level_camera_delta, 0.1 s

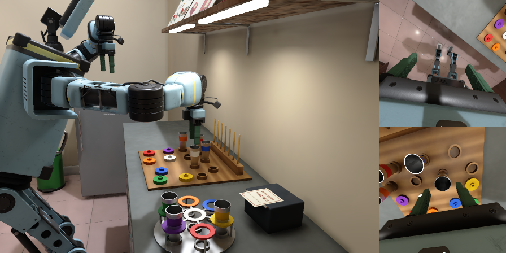R 23 326 1056, 1 100 0, 25 0 -97, 58. L -391 92 1392, 0 100 0, 57 0 -82, 110. Base. Camera 456, 0 26 97, 100 -1 0

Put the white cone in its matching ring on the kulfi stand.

R501508499500500500500 L500500500 B500500500
